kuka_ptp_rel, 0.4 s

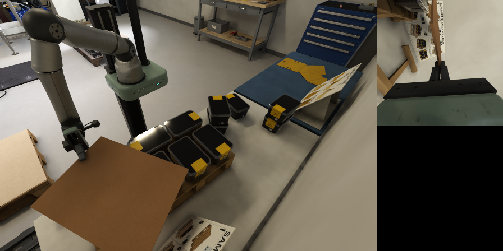R joints 61 54 -7 119 -58 -90 -81, 424 -409 963, 99 -12 0, 0 0 100, 2. Torso joints 569. Base. Camera 921 -353 1484, -51 47 -73, 68 74 0

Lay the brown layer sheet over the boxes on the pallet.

PTP_REL {A1 -2.84, A2 0.68, A3 -0.78, A4 -5.85, A5 -12.93, A6 -1.06, A7 4.94}
GRIP(0.2)
